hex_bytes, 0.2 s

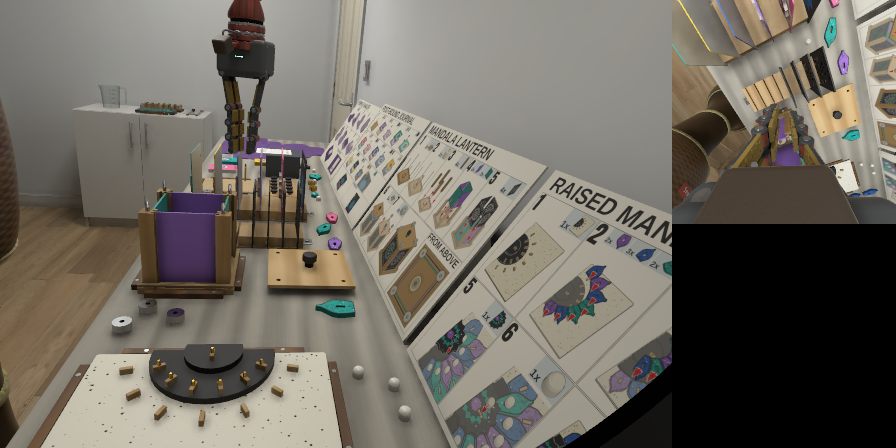R -161 149 816, -1 100 -1, 97 1 -24, 16. Base. Camera 359, 3 34 94, 100 -9 0

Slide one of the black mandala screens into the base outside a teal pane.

90F8718557F78184ECE0F800800800
